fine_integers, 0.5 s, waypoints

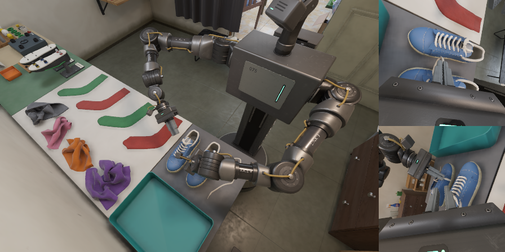R 482 -229 189, 30 79 -53, 49 -61 -63, 14. L 518 -110 109, -20 -54 -82, -96 -7 28, 1. Base. Camera 767 147 920, -41 -39 -83, -65 76 -4
48210,-22930,18939,-21611,-4129,-6359,1418,51768,-11020,10949,19427,-16606,2766,134,0,0,0

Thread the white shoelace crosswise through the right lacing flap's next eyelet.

48233,-22885,18922,-21614,-4129,-6359,1418,49846,-9854,10603,19510,-16568,2684,0,3,-1,1
